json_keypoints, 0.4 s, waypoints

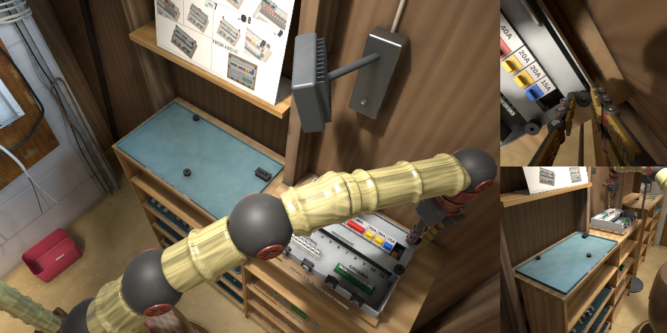R 628 -505 104, 0 0 -100, 83 -56 0, 22. Base. Camera 65 -386 919, 51 35 -79, 55 -84 -1
{"arm": {"points": [628.3, -504.8, 224.3, 610.2, -492.7, 104.4, 645.2, -516.5, 104.2]}, "base": [0.0, 0.0, 0.000]}

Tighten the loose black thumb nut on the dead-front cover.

{"arm": {"points": [627.4, -505.4, 224.8, 604.0, -489.6, 104.9, 649.4, -521.1, 104.6]}, "base": [0.0, 0.4, 0.000]}
